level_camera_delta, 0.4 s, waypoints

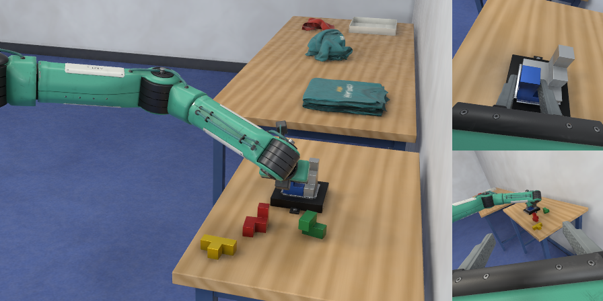R -371 374 744, 69 13 71, 71 8 -70, 110. L 166 650 1336, 22 58 78, 96 0 -27, 35. Base. Camera 1560, 1 40 92, 100 -1 0

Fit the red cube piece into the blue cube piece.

R500500500 L493453477 B500500500
